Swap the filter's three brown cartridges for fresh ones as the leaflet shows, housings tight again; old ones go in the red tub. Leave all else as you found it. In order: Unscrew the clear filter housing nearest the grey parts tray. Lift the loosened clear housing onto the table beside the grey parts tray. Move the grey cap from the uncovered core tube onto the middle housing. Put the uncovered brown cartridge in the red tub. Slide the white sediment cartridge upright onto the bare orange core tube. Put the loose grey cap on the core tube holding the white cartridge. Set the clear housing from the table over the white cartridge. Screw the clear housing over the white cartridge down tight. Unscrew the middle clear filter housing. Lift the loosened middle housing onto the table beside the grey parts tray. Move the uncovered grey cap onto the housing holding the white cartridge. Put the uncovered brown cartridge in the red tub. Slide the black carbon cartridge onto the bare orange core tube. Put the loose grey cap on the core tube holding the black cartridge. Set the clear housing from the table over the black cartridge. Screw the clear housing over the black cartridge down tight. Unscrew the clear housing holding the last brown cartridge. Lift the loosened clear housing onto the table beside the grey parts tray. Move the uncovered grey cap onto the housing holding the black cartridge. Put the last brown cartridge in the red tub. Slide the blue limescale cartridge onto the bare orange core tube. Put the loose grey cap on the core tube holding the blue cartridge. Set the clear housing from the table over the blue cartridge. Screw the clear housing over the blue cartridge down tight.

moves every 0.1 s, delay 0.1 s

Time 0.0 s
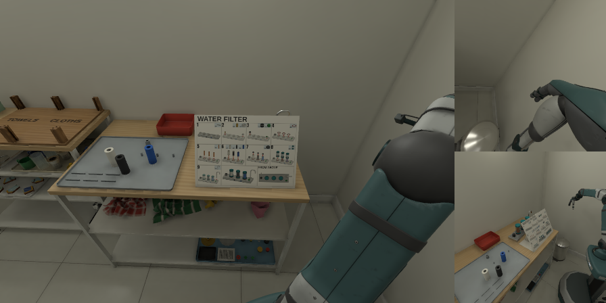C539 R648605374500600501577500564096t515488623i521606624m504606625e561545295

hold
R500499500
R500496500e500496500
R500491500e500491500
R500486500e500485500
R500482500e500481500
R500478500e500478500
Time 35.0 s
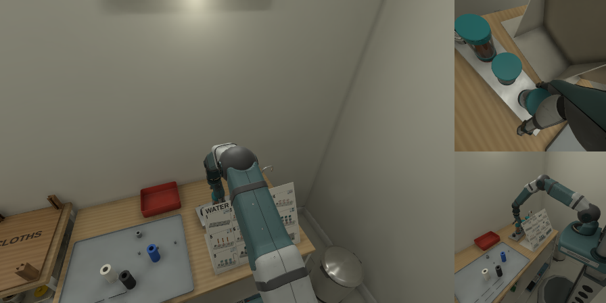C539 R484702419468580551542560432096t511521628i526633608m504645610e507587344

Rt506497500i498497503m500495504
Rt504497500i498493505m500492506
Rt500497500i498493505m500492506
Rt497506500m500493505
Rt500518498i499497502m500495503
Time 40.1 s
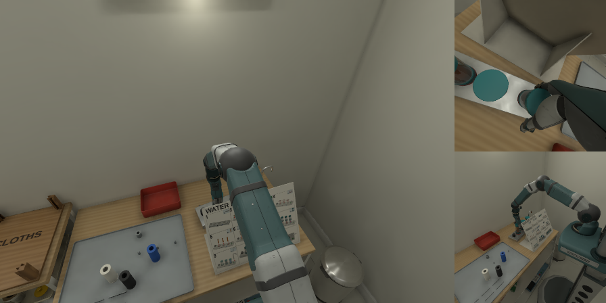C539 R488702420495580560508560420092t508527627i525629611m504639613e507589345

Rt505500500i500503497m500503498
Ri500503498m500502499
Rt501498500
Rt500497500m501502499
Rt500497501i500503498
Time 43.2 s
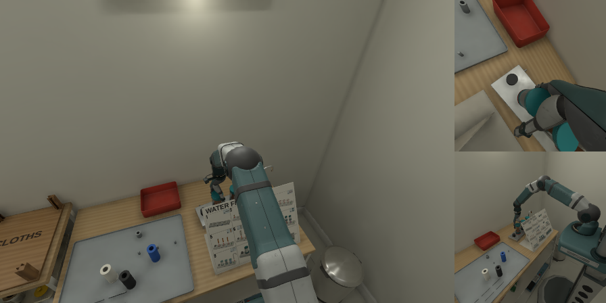C539 R493701405533580449456560567096t516517628i524629611m504636616e511589346

Rt498518498i499493505
Rt498515497m500497501
Rt499508498
Rt500504499
Rt500504498
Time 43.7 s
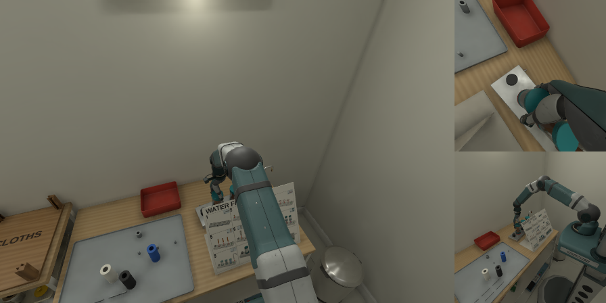C539 R493701405533580449456560567072t515541625i523626614m504629619e511589346

Rt501508497
Rt502513495
R502500499500498500500t503516493
R503500501500484500500t503515493m500498501
R505500504500468500500t503513494i499497502m499497502
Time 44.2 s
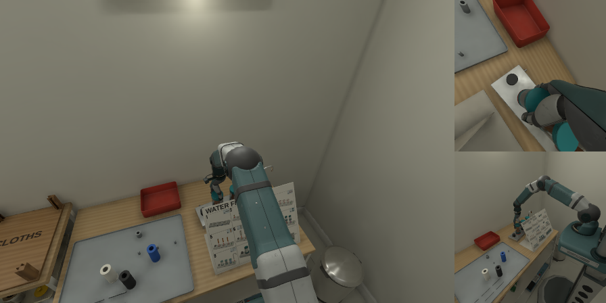C539 R493701405535580451454560565068t517546623i524628613m504630619e511589346

R506500507500453500500
R505500509500445500500
R504500510500441500500
R502500511500441500500
R499500511499440500500
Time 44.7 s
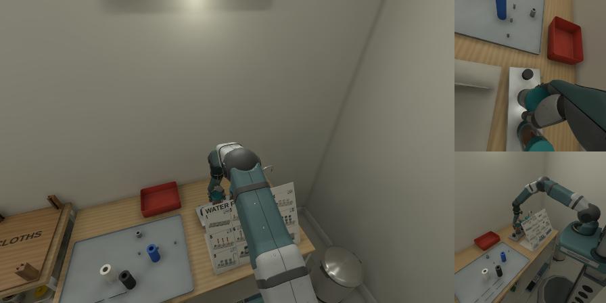C539 R497701411560580496420560506068t517546623i522628612m503629620e509591346

R497500511499440500500
R495500509500440500500
R493500508500440500500
R491499506500440500500
R490498505500442500500
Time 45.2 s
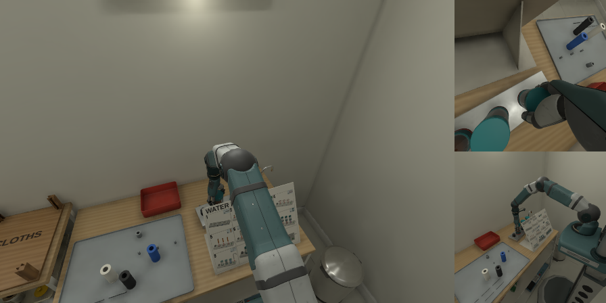C539 R493701419534580550456560433068t517546623i523628612m503629620e507590346

R490497503500449500500
R492496501500460500500
R495497501500477500500
R498498500500491500500
hold
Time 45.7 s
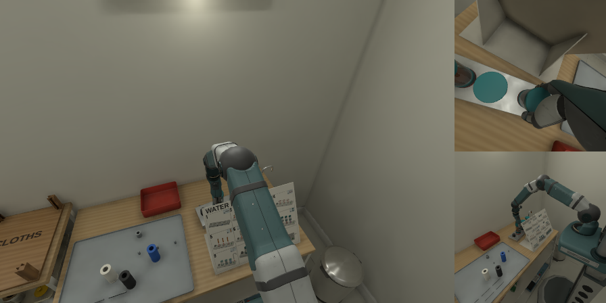C539 R488700420495580560507560420068t518546623i523628612m503629620e507587345

hold
R499491500499500500500
R498481500
R498467500499500500500
R499458499
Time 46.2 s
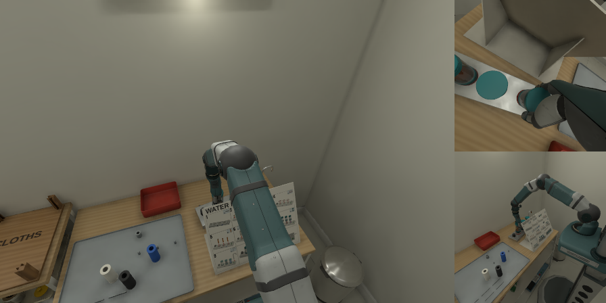C539 R487695420494581559508559420068t518546623i523628612m503629620e507583342

R500452500
R498453499
R489463496500497500500
R476477490500495500500
R459494484499492500500
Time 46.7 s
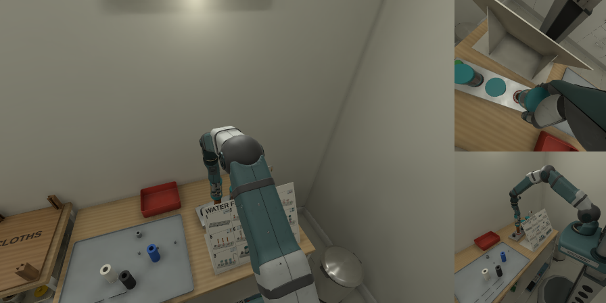C539 R484674419493581559510559420068t518546623i523628612m503629620e507573336

R447507479499490500500
R443520477500488500500
R444526477500488500500
R446530478500489500500
R446531478500490500500
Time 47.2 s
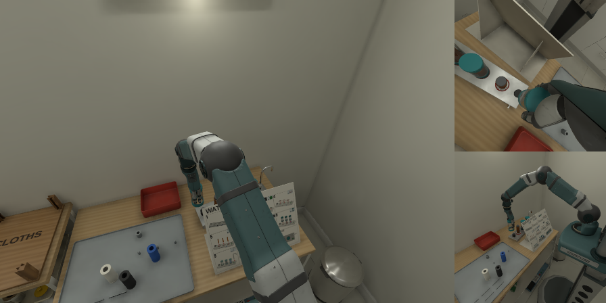C539 R457681408483581556525558423068t518546623i523628612m503629620e493579333

R447532478500490500500
R448533478500489500500
R453536481500490500500
R461538484500492500500
R477536490
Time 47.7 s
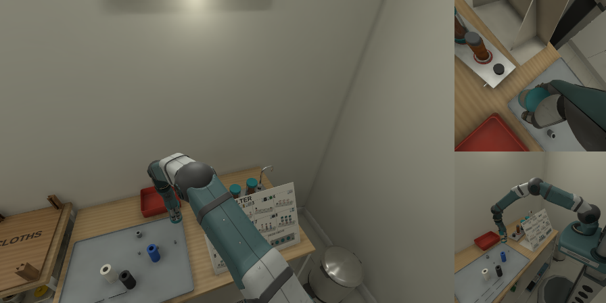C539 R430698397474581552538558428068t518546623i523628612m503629620e478595331

R492530496
R500521500
R501514501
R501507500
hold
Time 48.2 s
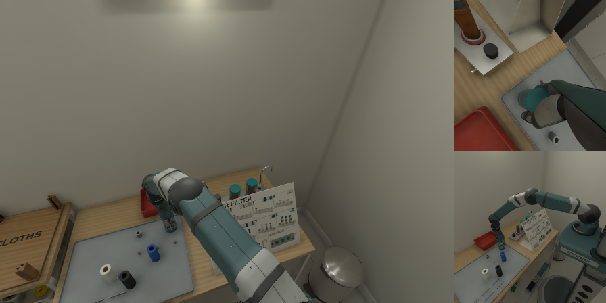C539 R426711395472581551540558429068t518546623i523628612m503629620e476603332

hold
hold
Rt496493502i501504497m500507496
Rt495488503i502503497m500508495
Rt495485504i502503498m500508495
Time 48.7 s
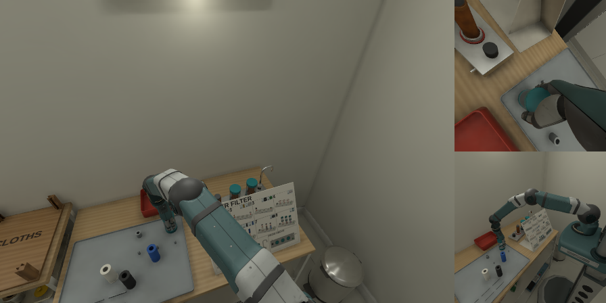C539 R427711395472581551540558429074t516542624i523630611m503632618e476603332

R500500500t498492502i501504496m500507495
Rt500503499i500507494m500505497
hold
Rt501503499i501505495m501503498
Rt501500500m501503498
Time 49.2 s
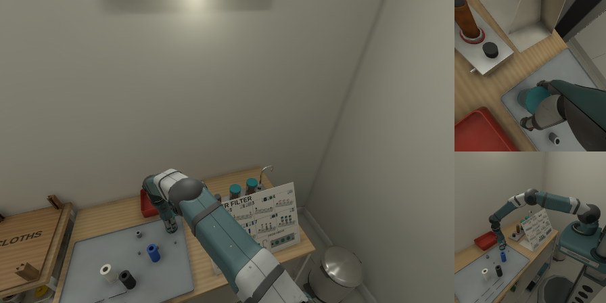C539 R426711395472581551540558429088t513537625i525638604m503641612e476603332

Rt501498500i501503497m501503498
Rt500496500i501503497
Rt499494501m500501499
Rt499494501i501503497
R500498500t500503500i500501498
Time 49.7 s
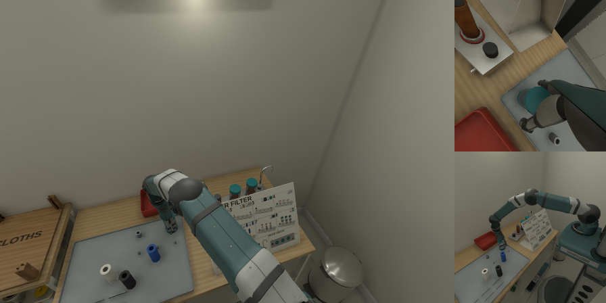C539 R426711395472581551540558429096t513532626i526641601m504645610e476603332

R500489500501500501500t500503500
R500477500t500502501
R501462500t500499501i500503497
R500454500t500497501
R500459500501500501500i500502497
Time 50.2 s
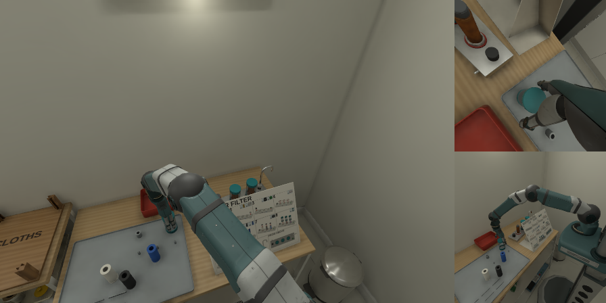C539 R426700395471580552539559430095t513532627i526640601m504645610e478593330

R500472500
R500486500
Ri501502497
hold
hold
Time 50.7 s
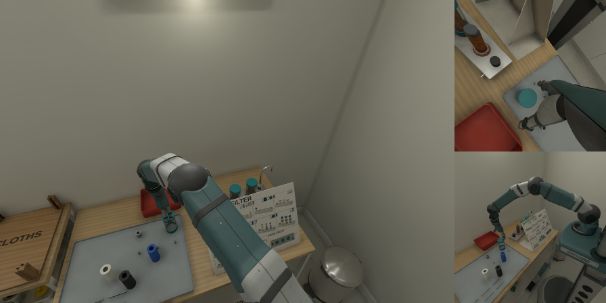C539 R426690395471580553539560430096t513530627i526639602m504645610e479588328

R506500501501509501500t501492499i498491508m500477513
R513501503503520503500t502488497i495455523m500449516
R521501504504533505500t501475497
R526502506504543507500t500481498i497470509
R530501507504550509500t500490499i499483501m500488500
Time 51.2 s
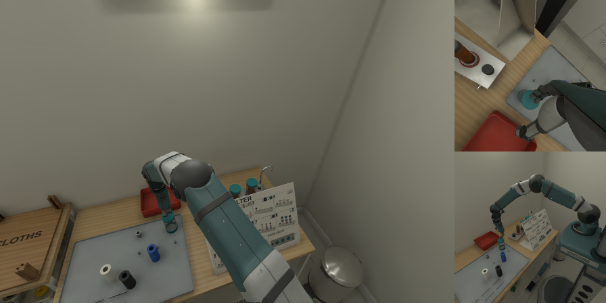C539 R434690398491576565503565424071t515510625i521595625m504596626e483583328

R531502508504552511500t500499499i500486500m500488500
R531501509503552512500t500505500i500486501m500488500
R531501510502552513500t500509500i500493501m500488500
R531501511501552514500t500509500i500495500m500495500
R531500511501551515500t500502500i500496500m500495500
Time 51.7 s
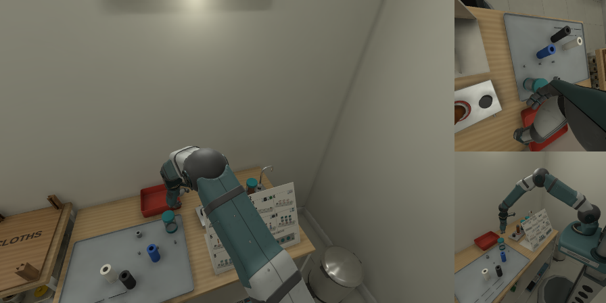C539 R452691402534576556431560461048t515515625i521579626m504579626e491577330

R532500511501551516500t500502500m500496500
R532500512501551518500i500498500m500498500
R533500512500550519500t501507499i500495499m500498499
R534499512500550520500t500502500i500498500
R535499512500549521500i500501500
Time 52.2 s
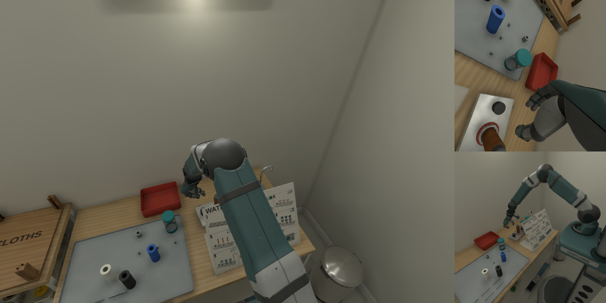C539 R469691407542589519413534537039t515520624i521573625m504575625e501572333

R536500511500549522500
R536500511501548523500t500499500m500500501
R536501510501545523500
R531502508501537520500
R523503506501527515500
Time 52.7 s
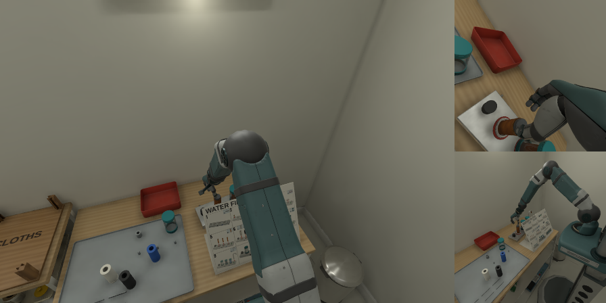C539 R485692411510599497460507591042t515518625i521575625m504575626e511569335

R513506504501515509500
R506509501500506504500
R503507500500502501500
hold
hold
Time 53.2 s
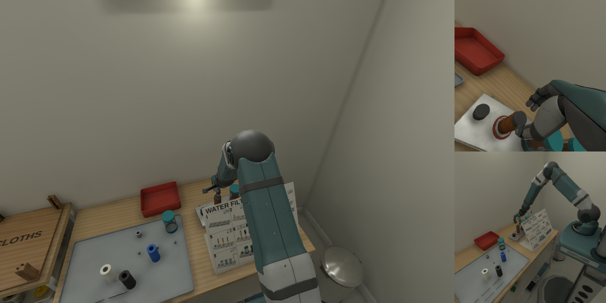C539 R488695412501600497473503596042t515518625i521575625m504575626e513570336

R500500500
R500501501
R500507501
R501514501
R500516501
R500514500
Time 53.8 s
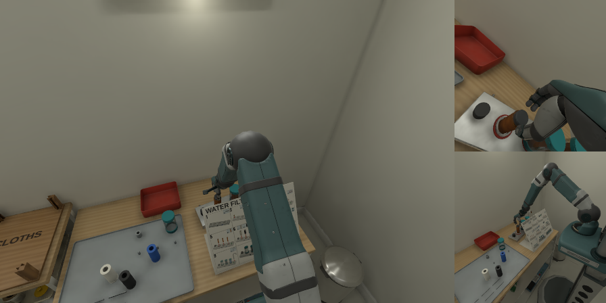C539 R488698412501600497473503596042t515518625i521575625m504575626e513573338

R500508499
hold
hold
Rt500507500i500494500m500493500
Rt500513500i500488500m500487500
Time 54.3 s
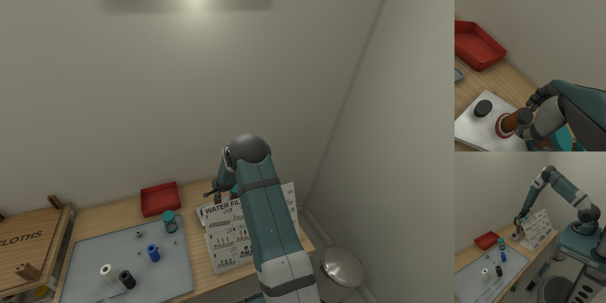C539 R488701412501600497473503596039t515520625i521574625m504573626e513575339

Rt500512500i500488500m500488500
Rt500503499i500497499m500498499
Rt501508497i500497498m500500498
R500501500t501513496i499494498m500498498
Rt501513497
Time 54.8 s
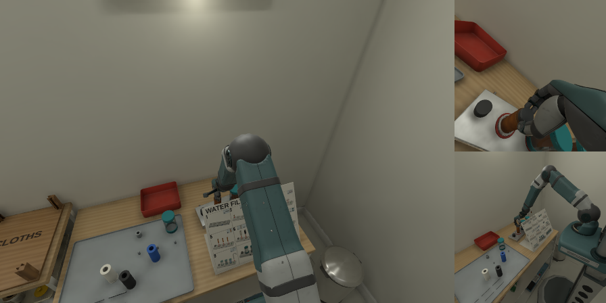C539 R488701412501600497473503596025t515527624i521568625m504567625e513575339

Rt501509498m500496499
Ri500492498
hold
hold
hold
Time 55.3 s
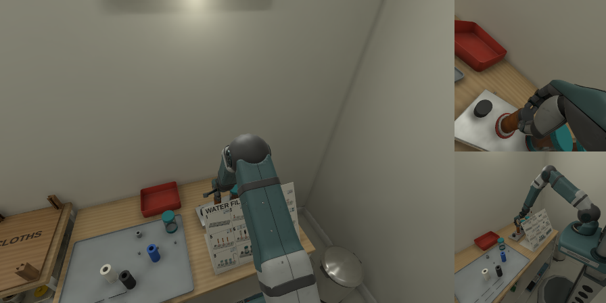C539 R488701412501600497473503596025t515527624i521567625m504566625e513575339

hold
R500499500
R500497500
R500490500
R503482501
R515480507500503500500
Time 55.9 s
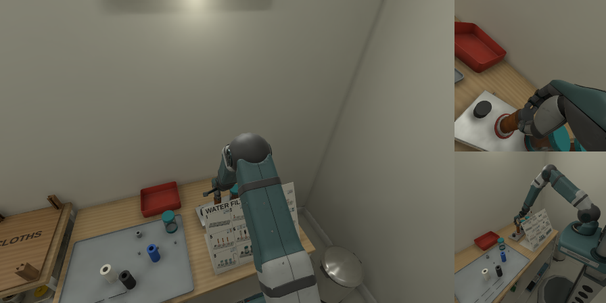C539 R489697412501600497473503596025t515527624i521567625m504566625e513572338

R530483514500506500500
R542490521500509500500
R548497523500510500500
R540501519500508500500
R527504512500505500500t500510498
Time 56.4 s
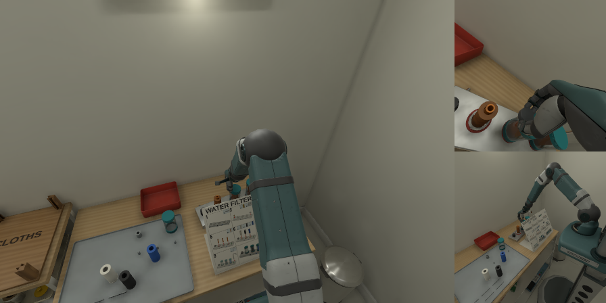C539 R507693421500600496487504599025t515527624i521567625m504566625e522572339

R514506506
R506508502
R502506501
R501503500500500500500
Rt502513497i499493498
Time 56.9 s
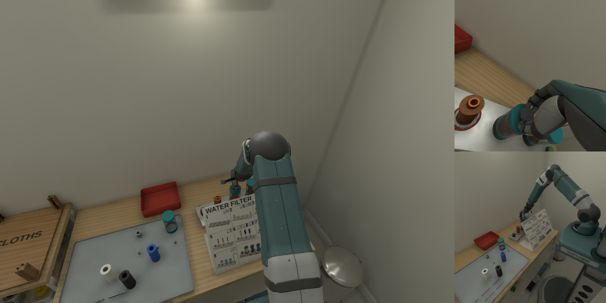C539 R510695423500600497489503599025t514526624i521567625m504566625e524574341

hold
Rt501510498i499495499m500498499
R501501500t500503500i500498500m500499500
Rt500499500i500501500m500501500
R501500500t500497500i500503500m500503500
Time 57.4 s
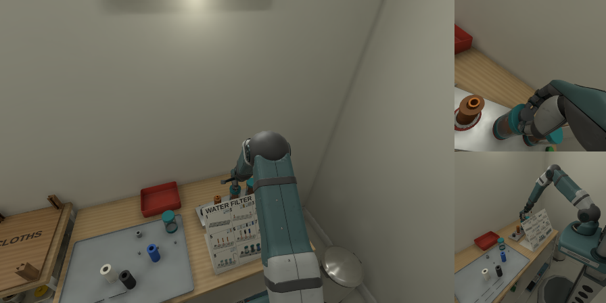C539 R510695423500600497489503599026t514525625i521567625m504566625e524574341

R501498500t500496499i500506500m500506500
R501490500t501489499i500514500m500513500
R498483499t501491500i500511500
R484483492499497500500i500506500
R468490484498493500500
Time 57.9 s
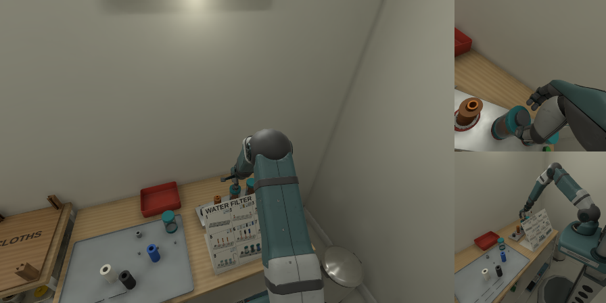C539 R508690422500600496487504599050t515514624i521580625m504579625e523570338

R455506479498491499500
R453518478498490500500
R462526481498492500500
R474526488499495500500
R486525494
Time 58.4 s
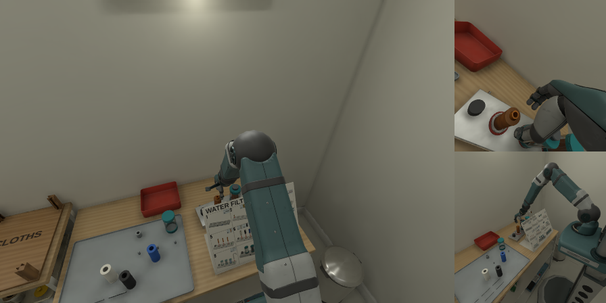C539 R490698412502600494474507596051t515514624i521580625m504580625e514573338

R494523498
R499521499500500500500
R500517500
R500510500
R500504500
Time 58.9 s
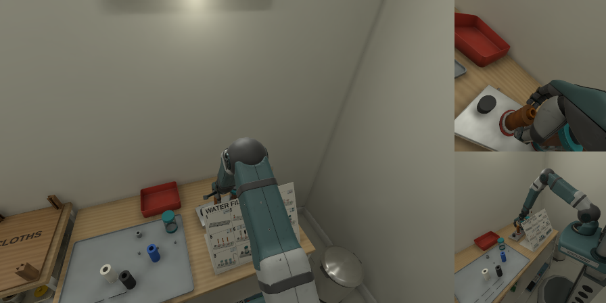C539 R488708412502600493473507596051t515514624i521580625m504580625e512580342

hold
hold
Rt500507500i500494500m500495500
Rt500513500i500488500m500489500
Rt500512500i500488500m500489500
Rt500504500i500496501m500496501
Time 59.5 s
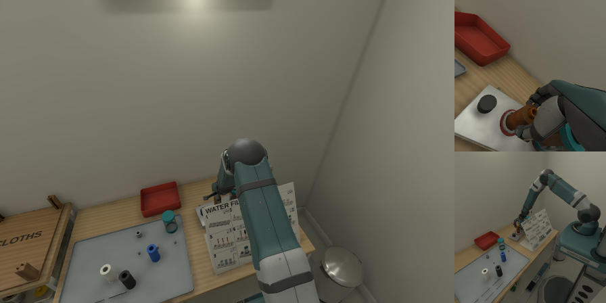C539 R488708412502600493473507596035t515522625i521571625m504572625e512580342

Rt500502499i499500500m500502500
Rt501508498i499497499m500501499
R500500500t501511497i500494498m500499499
R500499500
R500497500t501511498i500490498m500495499
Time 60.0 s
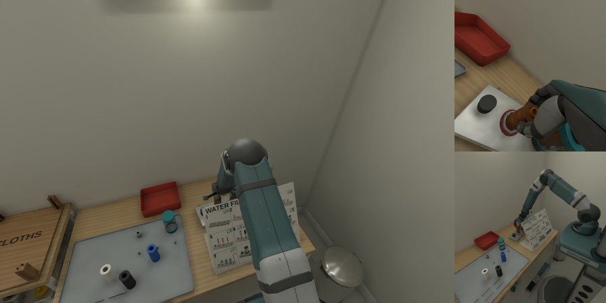C539 R488708412502600493473507596031t515525624i521571625m504571625e512580342

R500487500
R500476500
R500463500
R500456500t501511498i499493499m501498500
R500452500t501512497i499492498
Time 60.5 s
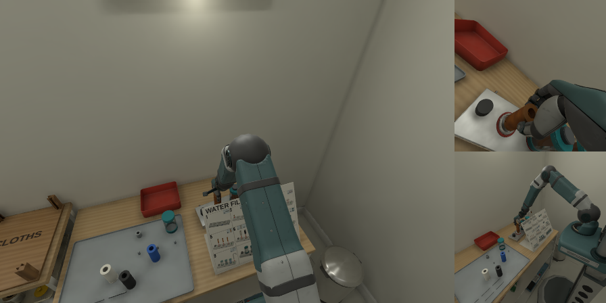C539 R488697412502600494473507596030t515525624i522570625m504569625e513570336

R498453500m500497499
R491462501499498500500
R479473504500496500500
R460489508500493500500
R443502511500491500500
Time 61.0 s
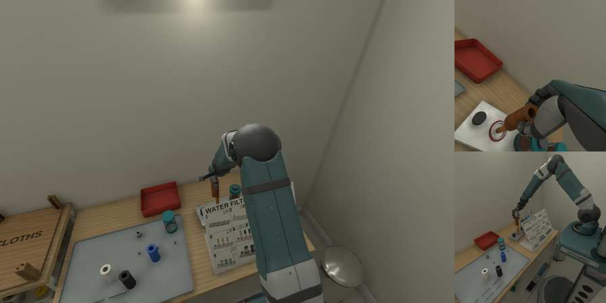C539 R482678413502600494469507595030t515525624i521570625m504569625e512563330

R433509512499490500500
R431510512500490500500
R431510511500490500500
R432510511501491501500
R435509511501492501500
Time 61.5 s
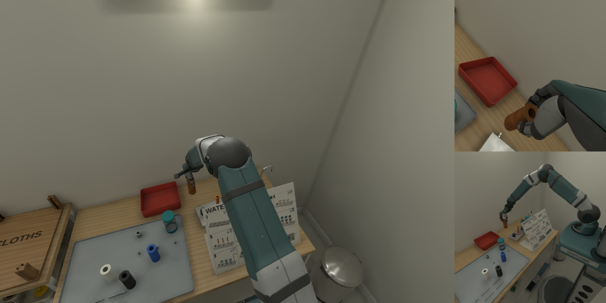C539 R449682419504600493453508588030t515525624i521570625m504569625e496579335

R442509509501493501500
R459509506500495500500
R476510503
R489511502501499501500
R495511500
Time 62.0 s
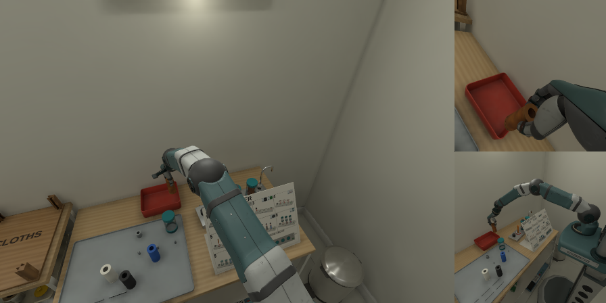C539 R428687423504600493446508584030t515525624i521570625m504569625e488594338

R498507500
hold
hold
R501499500
R501501500
R501509498502499501500
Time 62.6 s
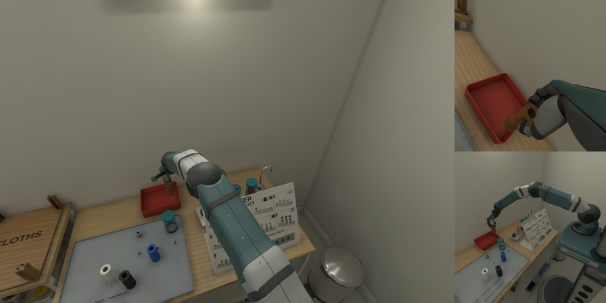C539 R427689423504600494445507583030t515525624i521570625m504569625e487595338

R502519497504499502500
R502530497
R501537498
R500540500
R500536500501500500500t500509498i500492498m501498499
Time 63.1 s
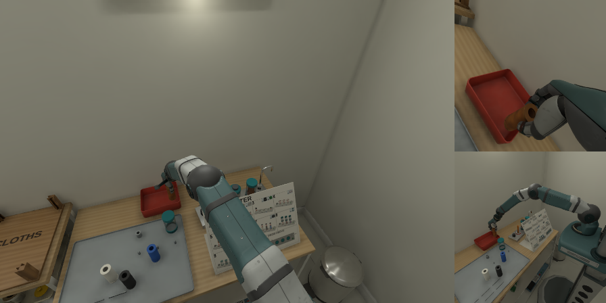C539 R428703422502600498445503583030t515525624i521570625m504569625e486603340

R501527500t500507499i500493499
R501517499
R500512500500500500500t501509498
R500509500t501511498i499493498
R500505500t501512498i499492498m500497500
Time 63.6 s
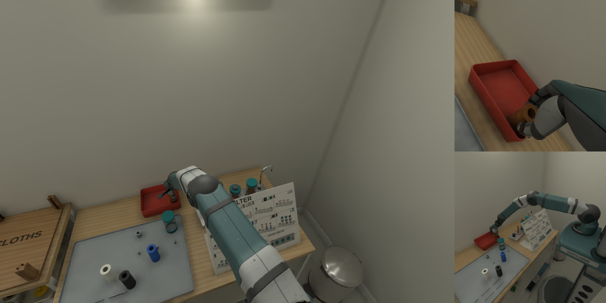C539 R428714422502600498444503583030t515524624i522570625m504570625e485610341

hold
Rm500497499
hold
Rt501509498i500493498m500498499
Rt500503499i500498499m500499500
